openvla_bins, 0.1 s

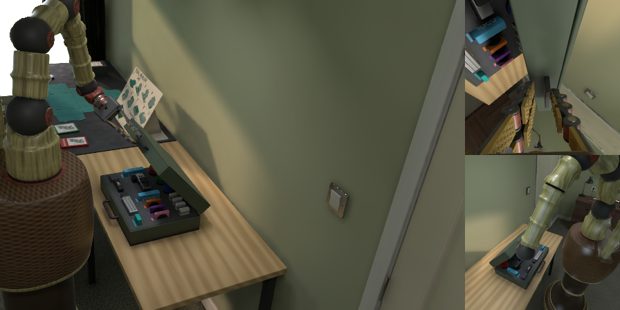R -383 -73 1879, 70 70 -12, 71 -70 2, 24. Base. Camera 1209, 10 -87 -48

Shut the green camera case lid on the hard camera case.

117 140 129 129 139 119 29 128 128 128
